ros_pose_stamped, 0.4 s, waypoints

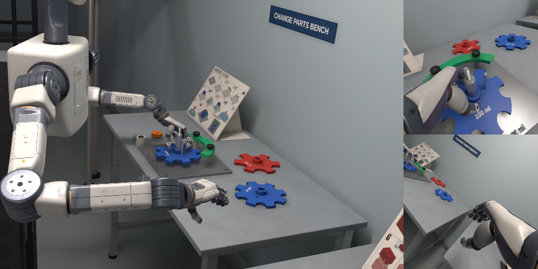R 559 -321 213, 31 40 -86, 53 68 50, 56, tips 15 11 125, 21 82 126, 4 82 125, -12 83 122, -27 85 109. L 418 463 64, 14 -44 -89, -95 -30 0, 57, tips 15 -13 125, 24 -82 125, 5 -87 126, -10 -41 66, -22 -40 59. Base. Camera 548 -1542 887, -2 94 -35, 100 5 8
right_pose: {position: {x: 0.5590, y: -0.3205, z: 0.2134}, orientation: {x: 0.314, y: 0.913, z: 0.247, w: 0.084}}
right_gripper: {position: 0.0558}
right_thumb: {thumb_x: 0.0145, thumb_y: 0.0114, thumb_z: 0.1247}
right_index: {index_x: 0.0210, index_y: 0.0819, index_z: 0.1257}
right_middle: {middle_x: 0.0041, middle_y: 0.0825, middle_z: 0.1254}
right_ring: {ring_x: -0.0124, ring_y: 0.0827, ring_z: 0.1217}
right_little: {little_x: -0.0273, little_y: 0.0846, little_z: 0.1094}
left_pose: {position: {x: 0.4183, y: 0.4625, z: 0.0644}, orientation: {x: 0.783, y: -0.574, z: 0.193, w: 0.140}}
left_gripper: {position: 0.0568}
left_thumb: {thumb_x: 0.0151, thumb_y: -0.0125, thumb_z: 0.1246}
left_index: {index_x: 0.0238, index_y: -0.0817, index_z: 0.1253}
left_middle: {middle_x: 0.0053, middle_y: -0.0870, middle_z: 0.1256}
left_ring: {ring_x: -0.0099, ring_y: -0.0408, ring_z: 0.0657}
left_little: {little_x: -0.0219, little_y: -0.0395, little_z: 0.0590}
base: {forward: 0.0000, left: 0.0000, turn_left: 0.000}

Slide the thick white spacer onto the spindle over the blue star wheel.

right_pose: {position: {x: 0.5591, y: -0.3205, z: 0.2134}, orientation: {x: 0.314, y: 0.913, z: 0.247, w: 0.084}}
right_thumb: {thumb_x: 0.0146, thumb_y: 0.0112, thumb_z: 0.1247}
right_index: {index_x: 0.0210, index_y: 0.0821, index_z: 0.1257}
right_ring: {ring_x: -0.0125, ring_y: 0.0826, ring_z: 0.1217}
right_little: {little_x: -0.0274, little_y: 0.0844, little_z: 0.1088}
left_pose: {position: {x: 0.4133, y: 0.4665, z: 0.1646}, orientation: {x: 0.791, y: -0.562, z: 0.196, w: 0.142}}
left_gripper: {position: 0.0563}
left_thumb: {thumb_x: 0.0155, thumb_y: -0.0117, thumb_z: 0.1245}
left_index: {index_x: 0.0238, index_y: -0.0826, index_z: 0.1253}
left_middle: {middle_x: 0.0061, middle_y: -0.0820, middle_z: 0.1257}
left_ring: {ring_x: -0.0099, ring_y: -0.0400, ring_z: 0.0656}
left_little: {little_x: -0.0208, little_y: -0.0395, little_z: 0.0591}
base: {forward: -0.0001, left: 0.0000, turn_left: 0.000}
